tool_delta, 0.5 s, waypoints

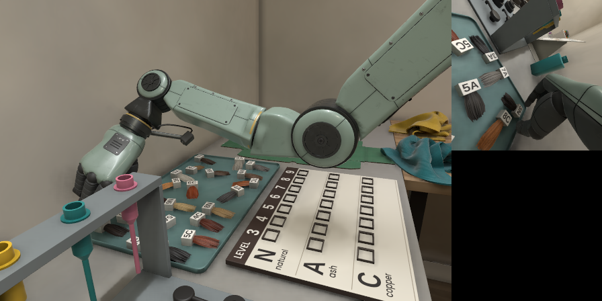R -256 301 557, -41 90 14, -31 1 -95, 23, tips 20 27 149, 20 85 150, 8 52 90, -14 48 80. Base. Camera 1149, -1 32 95, 100 3 0

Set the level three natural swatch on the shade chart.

R507508512500500503501t500500500i499500500m500501500r500500500 B500500500
